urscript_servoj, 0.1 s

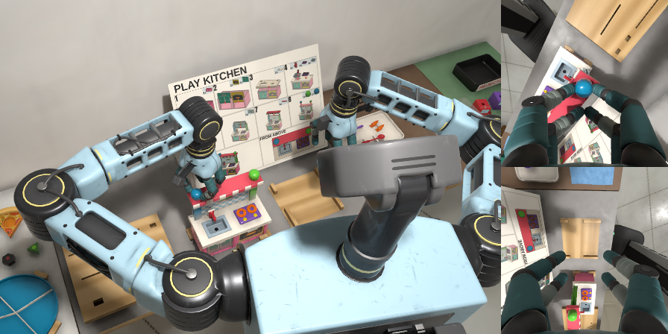R joints 80 38 -73 105 -94 102 48, 453 -124 221, -1 0 -100, -96 -29 1, 51, tips 19 -34 130, 19 34 131, -19 34 131, -19 -34 131. L joints 90 55 -90 119 90 -90 -67, 410 185 186, -1 0 -100, 65 76 0, 20, tips 18 17 131, 19 -19 131, -19 -7 128, -19 7 128. Torso joints 702. Base. Camera -221 255 1109, 58 -16 -80, -18 -98 7
servoj([1.4012, 0.6598, -1.2755, 1.8259, -1.6481, 1.7875, 0.8437]) # right
rq_move(137) # right
set_thumb([0.019, -0.034, 0.130]) # right
set_index([0.019, 0.034, 0.131]) # right
set_middle([-0.019, 0.034, 0.131]) # right
set_ring([-0.019, -0.034, 0.131]) # right
servoj([1.5694, 0.9645, -1.5777, 2.0811, 1.5689, -1.5658, -1.1648]) # left
rq_move(209) # left
set_thumb([0.018, 0.017, 0.131]) # left
set_index([0.019, -0.019, 0.131]) # left
set_middle([-0.019, -0.007, 0.128]) # left
set_ring([-0.019, 0.007, 0.128]) # left
set_torso([0.702])
set_base([0.000, 0.000, 0.0000])

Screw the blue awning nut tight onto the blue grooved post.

servoj([1.4018, 0.6600, -1.2749, 1.8259, -1.6472, 1.7881, 0.8436]) # right
rq_move(136) # right
set_index([0.019, 0.035, 0.131]) # right
set_middle([-0.019, 0.035, 0.131]) # right
set_ring([-0.019, -0.035, 0.131]) # right
servoj([1.5723, 0.9639, -1.5848, 2.1235, 1.5644, -1.5596, -1.7456]) # left
rq_move(244) # left
set_thumb([0.018, 0.009, 0.128]) # left
set_index([0.019, -0.008, 0.127]) # left
set_middle([-0.019, -0.006, 0.127]) # left
set_ring([-0.019, 0.006, 0.127]) # left
set_base([0.000, 0.000, 0.0001])
